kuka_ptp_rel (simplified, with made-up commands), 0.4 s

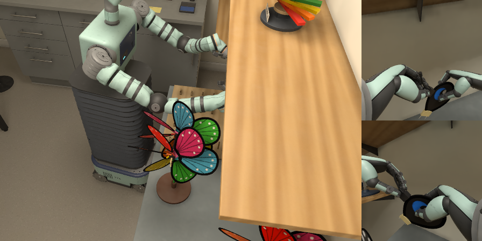R joints 65 15 -4 49 97 -62 10, 695 -28 1054, -2 84 -54, 91 24 34, 0, tips 10 33 104, 20 44 106, 2 44 105. L joints 61 13 -20 86 32 -77 85, 670 7 1100, 44 -51 -74, -90 -25 -36, 3, tips 12 -31 104, 19 -47 105, 4 -46 104. Torso joints 263. Base. Camera 655 -1115 1994, -16 64 -75, 96 27 3

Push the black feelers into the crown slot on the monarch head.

R: GRIP(0.5)
R: SET_thumb({thumb_x 0.5, thumb_y -1.3, thumb_z 2.1})
R: SET_index({index_x -0.6, index_y 0.9, index_z 1.1})
R: SET_middle({middle_x -0.2, middle_y 1.0, middle_z 1.0})
L: PTP_REL {A1 -0.18, A2 0.43, A3 0.95, A4 2.12, A5 1.43, A6 -2.42, A7 0.14}
L: GRIP(0.0)
